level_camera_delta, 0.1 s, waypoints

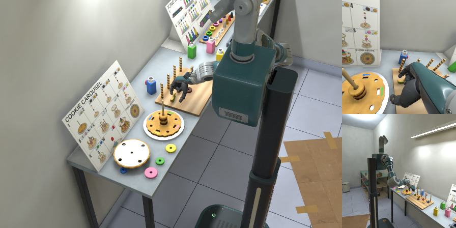R -6 1433 1512, -33 91 -26, -61 0 79, 35, tips 15 13 124, 15 81 125, 6 44 74, -10 40 66, -21 39 59. Base. Camera 1530, -2 72 70, 100 2 0

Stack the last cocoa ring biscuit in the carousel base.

R516502526500515500499t500500500i500500500m501500500r500500500l500500500 B499501500
